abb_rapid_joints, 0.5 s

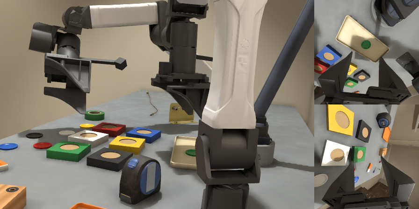R joints 32 51 47 71 41 9, 383 62 960, -30 70 -64, -34 55 76, 75. L joints 66 2 108 73 89 97, 127 29 950, -3 3 -100, -50 86 4, 75. Camera 85 757 1102, 18 -97 -19, -98 -20 6
T_ROB_R: MoveAbsJ [32.3,51.0,47.1,71.1,41.0,8.7], vmax, fine, tool0;
T_ROB_R: g_MoveTo 75.0;
T_ROB_L: MoveAbsJ [66.4,1.8,107.8,72.5,89.0,96.7], vmax, fine, tool0;
T_ROB_L: g_MoveTo 75.0;

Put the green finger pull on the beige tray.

Stop;
